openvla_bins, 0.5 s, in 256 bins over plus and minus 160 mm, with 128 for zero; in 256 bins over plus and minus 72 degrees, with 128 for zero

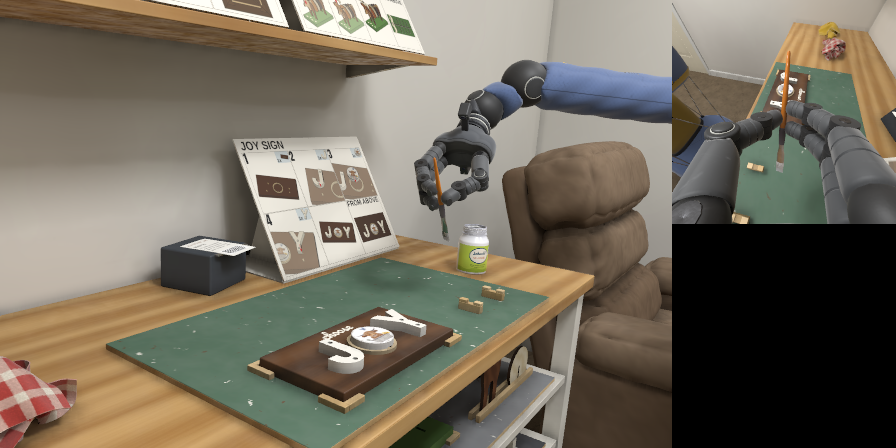R 175 -49 967, -42 65 -64, -88 -13 45, 2, tips 0 -13 176, 15 11 177, -15 11 178. Base. Camera 345, 5 -98 -20

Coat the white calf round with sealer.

84 162 30 136 121 122 0 128 128 128 128 128 128 128 128 128 128 128 128
